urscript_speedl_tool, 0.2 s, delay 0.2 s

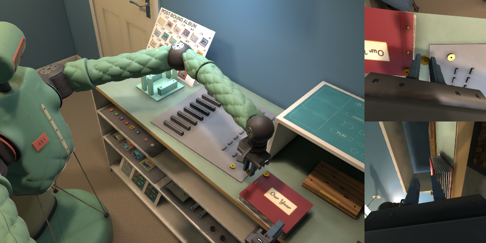R 311 878 478, 74 -1 68, 7 99 -7, 26. L 250 863 694, -1 100 0, -56 -1 83, 20. Base. Camera 1758, 1 67 74, 100 -1 0

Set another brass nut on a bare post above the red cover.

speedl(in_tool([0.002, 0.001, -0.001, 0.00, 0.00, 0.00]), a=5) # right
rq_move(195) # right
speedl(in_tool([0.002, -0.109, 0.014, 0.02, 0.00, -0.25]), a=5) # left
rq_move(255) # left
set_base([0.000, 0.000, 0.00])
